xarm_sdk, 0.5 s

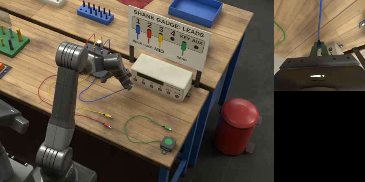R 624 -39 68, 28 -20 -94, 57 82 0, 12. Base. Camera -574 -675 1629, 58 28 -76, 47 -88 3
arm.set_servo_cartesian([624.2, -38.7, 68.1, -179.8, 20.0, 145.1])
arm.set_gripper_position(96)
base.move(0.0, 0.0, 0.0)

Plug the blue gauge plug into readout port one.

arm.set_servo_cartesian([650.7, -39.4, 49.2, -179.8, 20.3, 167.3])
arm.set_gripper_position(1)
base.move(0.1, -0.1, 0.0)
